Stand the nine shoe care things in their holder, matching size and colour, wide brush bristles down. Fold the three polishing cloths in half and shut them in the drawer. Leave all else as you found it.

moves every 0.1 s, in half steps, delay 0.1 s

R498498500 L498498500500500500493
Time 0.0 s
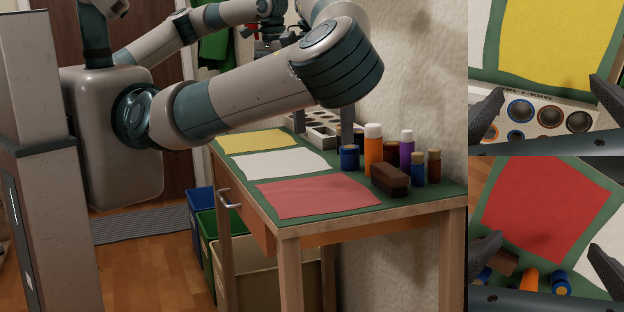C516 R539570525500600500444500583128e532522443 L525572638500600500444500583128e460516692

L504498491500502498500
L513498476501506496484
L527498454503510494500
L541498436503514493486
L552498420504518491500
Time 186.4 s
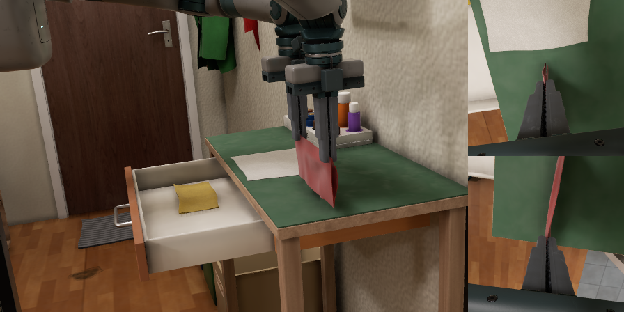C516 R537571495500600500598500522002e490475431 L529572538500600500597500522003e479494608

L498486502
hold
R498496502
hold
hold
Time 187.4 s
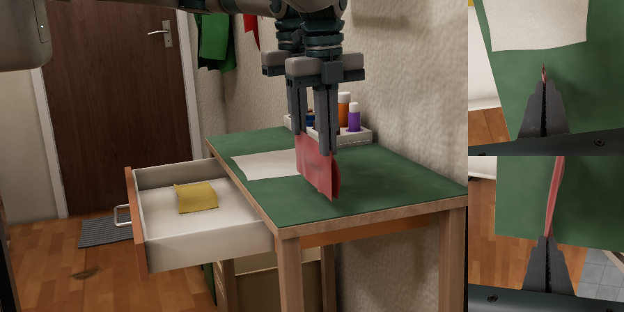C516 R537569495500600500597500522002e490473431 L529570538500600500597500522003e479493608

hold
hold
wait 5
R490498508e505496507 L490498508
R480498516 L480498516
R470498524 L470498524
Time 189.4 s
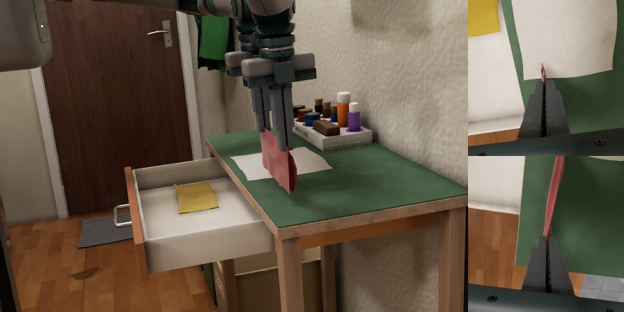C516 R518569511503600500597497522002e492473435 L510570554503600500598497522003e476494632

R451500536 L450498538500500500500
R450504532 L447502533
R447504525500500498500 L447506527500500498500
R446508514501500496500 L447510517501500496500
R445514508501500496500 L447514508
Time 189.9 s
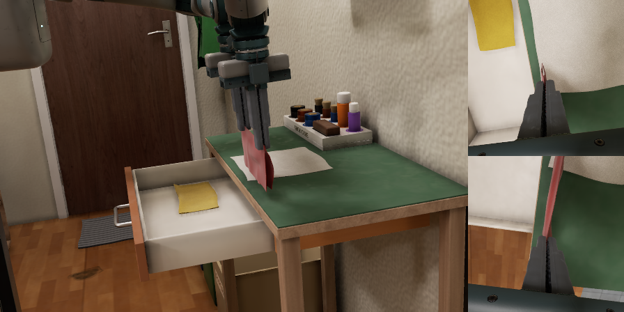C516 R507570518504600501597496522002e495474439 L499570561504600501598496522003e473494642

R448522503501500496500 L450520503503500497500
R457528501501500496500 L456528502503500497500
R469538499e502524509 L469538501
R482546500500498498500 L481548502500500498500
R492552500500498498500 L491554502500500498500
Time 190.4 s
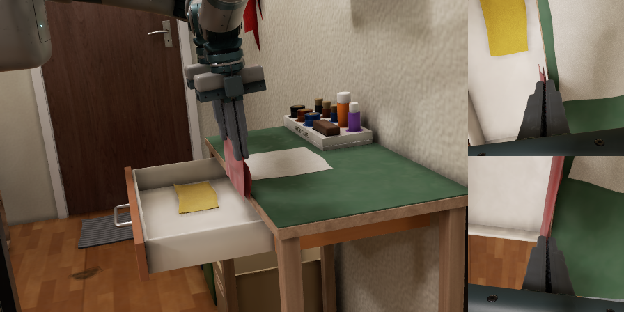C516 R497576519507600501597493522002e494479439 L489576562507600502597493522003e470499644

R496556499501500496500 L496556501501500496500
R496558499 L496556501e491530494
R494558499 L496558501501500496500e491530494
R494556501501500496500 L496558501e491530494
R494556499 L492556500501500496500
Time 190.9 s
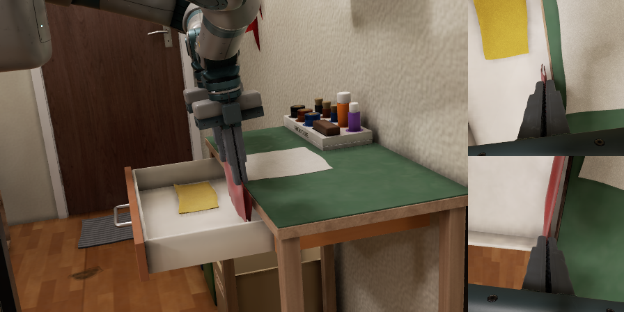C516 R496589519509600502597491522002e494487441 L488589562509600502597491522003e468506643

R486552497501500494500 L486550499501500496500
R477546495501500494500 L476548497501500494500
R467542493502500492500 L466544494502500492500
R461540491502500492500 L461540493502500492500
R457538490502500492500e488538499 L459538493502500492500
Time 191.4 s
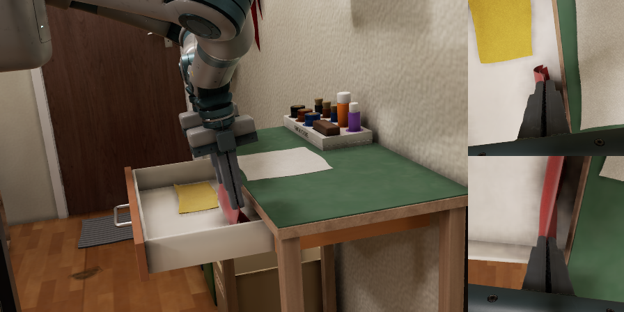C516 R493601518512599503597487522002e492496441 L485601561512599503597488521003e466514641

R457536490500500492500 L457536492502500492500
R457536490500500492500 L457536492502500492500
R455536490501500494500 L457536492502500492500
R455536490501500494500 L455536492501500494500
R455536490501500494500 L455536492501500494500
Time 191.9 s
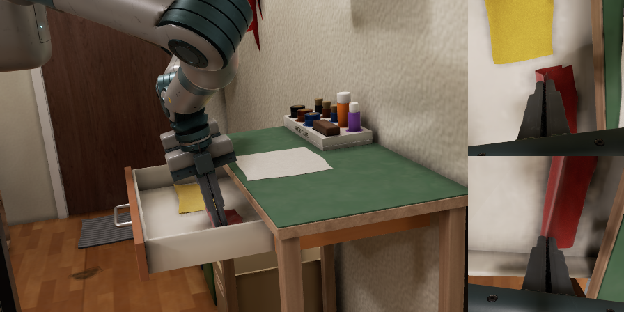C516 R484610516518598504596482522002e489506440 L475610559518598504596481521003e463523639

R459532491501500494500 L459534493
R463528492 L464530494501500496500
R473520494 L472520496
R480514496498500498500 L480514498
R488508497 L488506499500500498500
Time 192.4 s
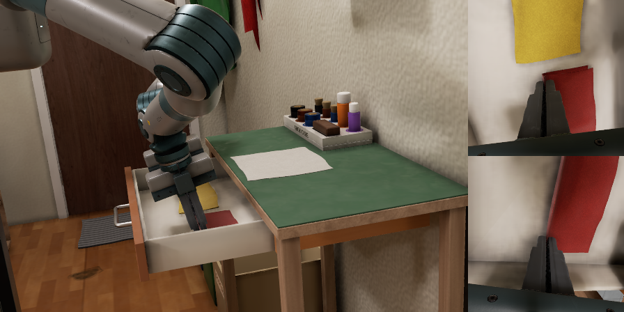C516 R475617514521598505595478522002e485514439 L467617558521598505595478521003e459530636

R494502499
hold
hold
R498498500500500500532 L498500502500500500532
Re503494503
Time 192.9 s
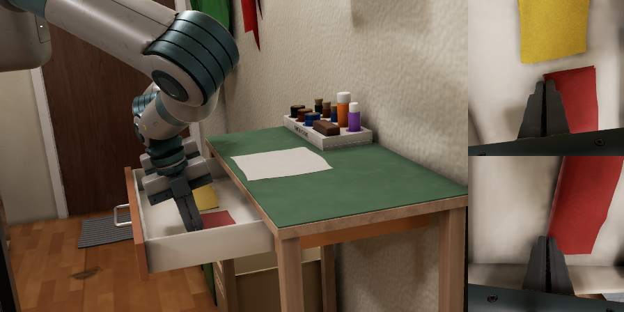C516 R474618514522597505595478522002e484516439 L466618557522597505595477521003e458531636

hold
hold
hold
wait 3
L500498500
hold
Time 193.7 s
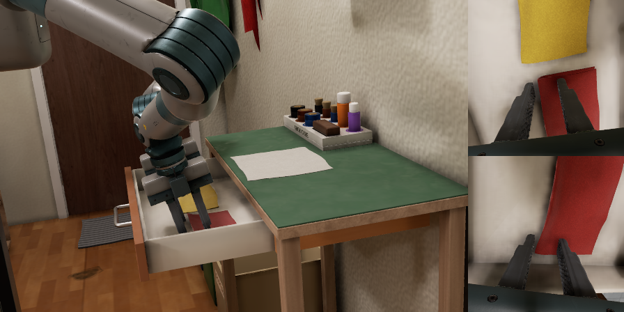C516 R474618514522597505595478522034e484515440 L466619557522597505595478521035e458531636

hold
R494484501 L494484499500498500500
R490468500 L490468500e513484499
R488446499500500502500 L486446499500498502500
R486430499499502506505 L485430501498498508505
R491418502497502514500e525438497 L491418504496500516500
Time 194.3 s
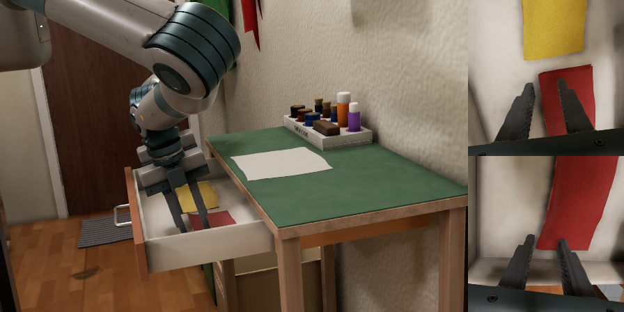C516 R472612514521598505595478522034e485513438 L464612557521598505595478522035e460529635

R502414511495500521500 L501416513495500521500
R521422525495500521500 L519422523496500520500
R535432535496500518500 L536432533496500518500
R548442542495500515500 L547440539496500516500
R555446545495500513500 L553444545497500514500
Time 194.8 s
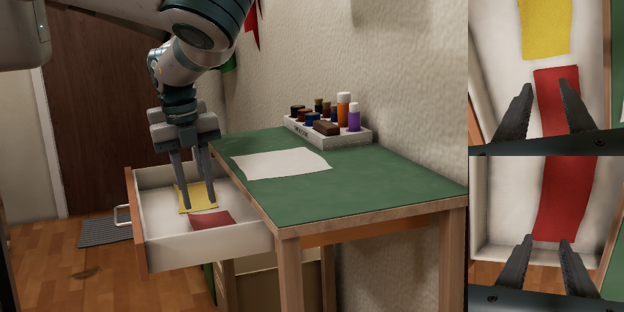C516 R476595518508600502597492522039e491499440 L468595561507600502597492523040e464518642

R560454551497500512500 L559452548498500510500
R562462553498500508500e528460547 L562462551498500508500
R565476556e527468553 L566476554
R569488557500500502500e523484554 L569486557
R571494559e520490556 L571494559
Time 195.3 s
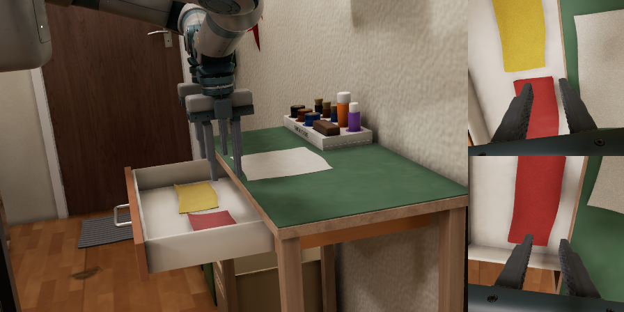C516 R491587529500600500598500522039e498488450 L482587572500600500597500522040e464507653

R571496559 L573496558
R573496558 L573498558
R573498558 L573498559
R573498559 L571498559
R571498559 L573496559
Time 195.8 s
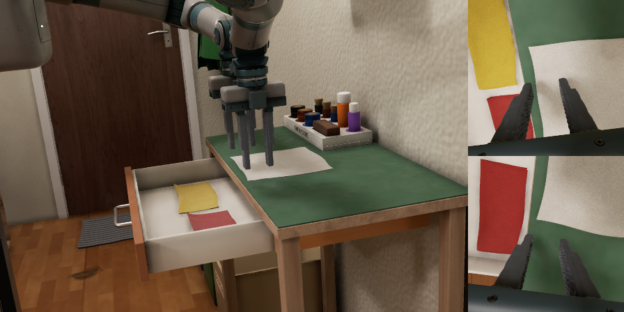C516 R508586542499600500598501522039e502487462 L499586585500600500597500522040e462502659

R571498557 L571498557e503484505
R568500552 L568502552
R548516540 L548516540
R529532525 L529532525
R512538511 L512536511
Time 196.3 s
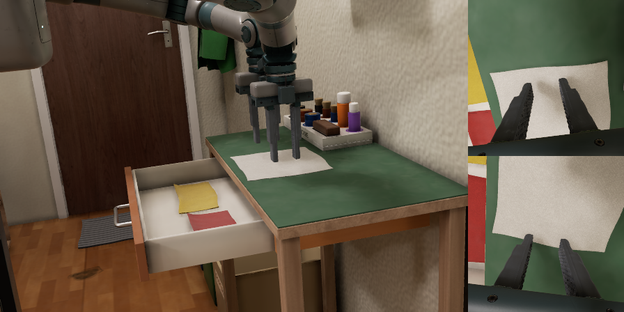C516 R522588553499600500598501522039e504489476 L514588596500600500597500523040e462499660

R503532503 L503532503
R500518500
L498506500
L498500500
hold
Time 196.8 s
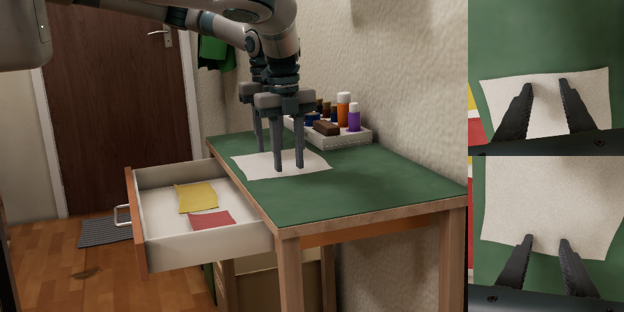C516 R524593554500600500598500522039e504493478 L515593597500600500597500523040e462503659

hold
hold
hold
R497498497
hold
hold
R498498498
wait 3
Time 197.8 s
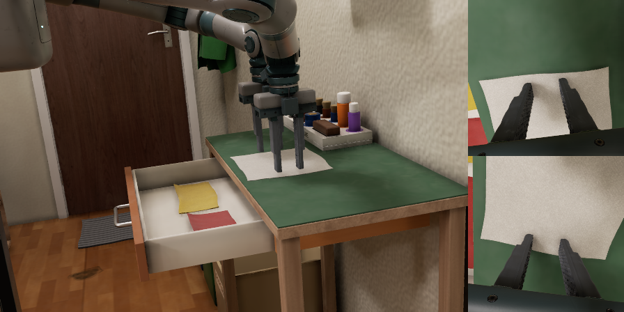C516 R524593554500600500598500522039e504493478 L515593597500600500597500523040e462503659

R498502502 L498502500
R498512502 L498512498
R498518502 L498518498500500502500
R498518502 L498518498
R498512500 L498512498
R498512500 L498508498
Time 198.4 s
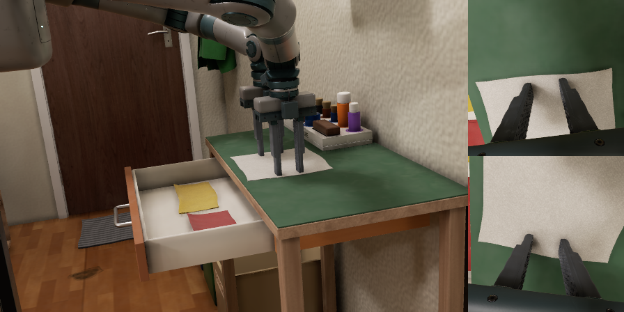C516 R524596554500600500598500522039e504494479 L515596597499600500597500523040e462504658

R498508500500498500500
R498506500
L498506500
L498504500
R498504500
hold
L498502498
hold
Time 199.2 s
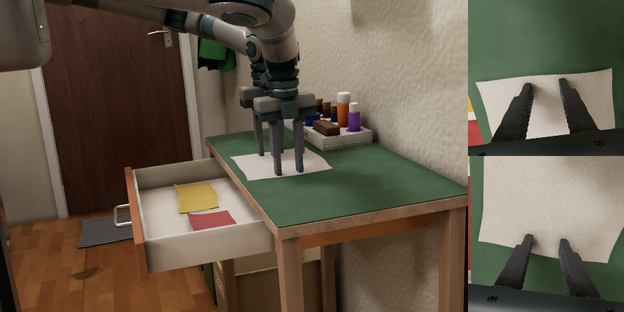C516 R524596554500600500597500523039e504495479 L515596597500600500597500523040e462505658

hold
R498504500500500500496 L498502500498500500496
hold
R498502500 L498504500
L498504500500500500500
R498504500502500500495 L496504499500500500495
